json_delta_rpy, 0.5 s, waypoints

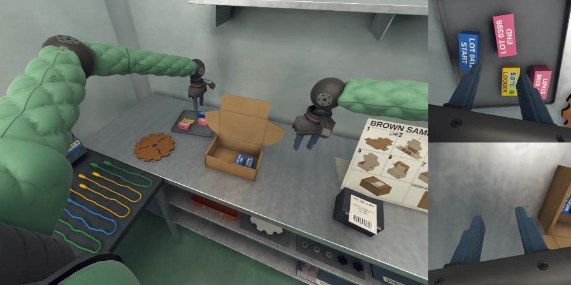R 683 -125 205, 0 0 -100, -38 93 0, 40. L 941 397 117, -1 0 -100, -98 20 1, 45. Base. Camera 144 28 659, 69 24 -69, 33 -95 0

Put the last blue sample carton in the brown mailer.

{"right": {"position": {"x": -0.3, "y": -0.1, "z": 0.5}, "rotation": {"roll": 0.1, "pitch": -0.1, "yaw": 0.2}}, "left": {"position": {"x": 53.1, "y": -0.7, "z": -2.0}, "rotation": {"roll": 0.1, "pitch": -0.4, "yaw": 8.0}}}
